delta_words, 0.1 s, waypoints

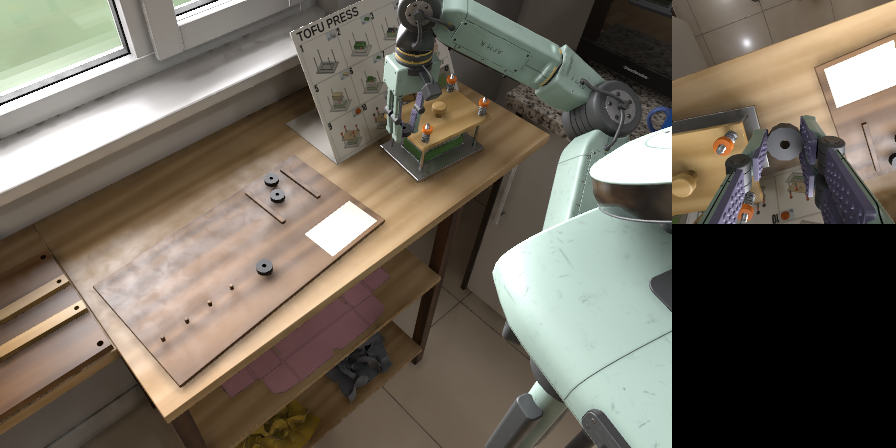R 135 677 827, 0 100 -1, -92 -1 -38, 29. Base. Camera 864, 0 76 65, 100 -1 0

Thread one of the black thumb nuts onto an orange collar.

R right 35 up 5 away 34 cw 3 close 6 B500500500
